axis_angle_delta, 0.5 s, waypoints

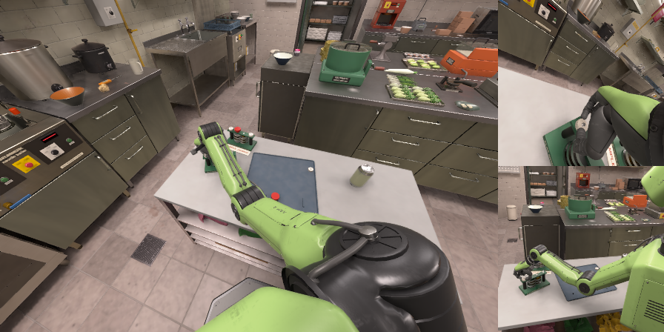R 703 -124 78, 3 -10 -99, 97 23 0, 8, tips 15 30 107, 18 63 109, 6 43 67, -10 41 60. Head -28 49. Camera 119 -37 633, 58 -31 -75, -48 -88 0

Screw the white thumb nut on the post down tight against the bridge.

position: -0.1 -0.1 -0.2; rotation: 0.56 0.03 -0.83 23.6; gripper: 0.0; thumb: 0.6 2.2 -1.3; index: 0.5 -2.2 -1.4; middle: 0.0 0.0 -0.4; ring: 0.0 0.2 -0.4
